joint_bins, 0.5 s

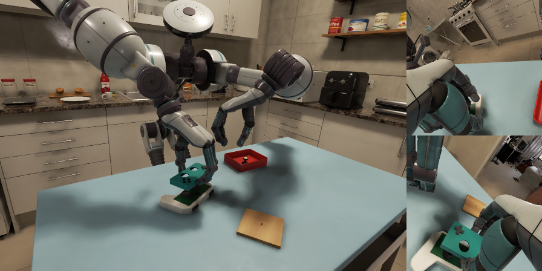R joints -9 131 19 113 89 -20 32, 724 -304 94, 0 -1 -100, 91 41 -1, 51, tips 21 18 153, 29 90 154, 5 91 154. L joints 116 17 -77 81 117 -82 -72, 694 -146 152, 7 -9 -99, 70 72 -2, 28, tips 21 -34 153, 30 -82 155, 6 -83 154. Torso joints 389. Camera 1180 -599 383, -78 54 -32, 56 83 5

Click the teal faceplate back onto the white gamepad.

128 129 128 128 127 128 130 78 128 128 128 128 128 128 128 128 128 127 135 129 133 129 126 127 60 128 128 128 128 128 128 128 128 128 128
